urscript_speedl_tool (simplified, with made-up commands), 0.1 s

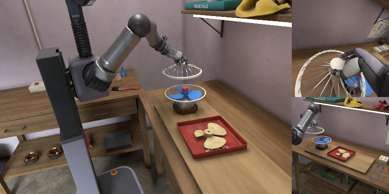R 173 334 1095, 33 83 45, 80 0 -59, 24, tips 12 17 104, 12 70 104, 5 37 53, -8 36 47. Camera 588, -4 44 90, 100 9 0

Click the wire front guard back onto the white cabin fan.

speedl(in_tool([-0.151, 0.128, -0.104, -0.18, 0.00, 0.26]), a=5)
rq_move(228)
set_thumb([0.000, 0.000, 0.000])
set_index([0.000, 0.000, 0.000])
set_middle([0.000, 0.000, 0.000])
set_ring([0.000, 0.000, 0.000])
